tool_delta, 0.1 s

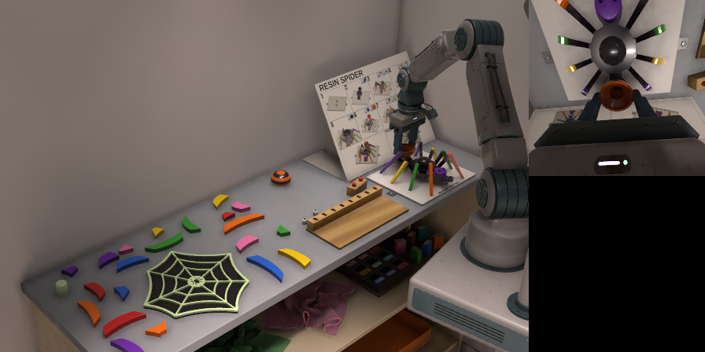R 421 1037 1981, -1 100 1, -75 0 -66, 57. Base. Camera 1108, 0 50 87, 100 0 0

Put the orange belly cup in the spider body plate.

R499501501500500500490 B500500500
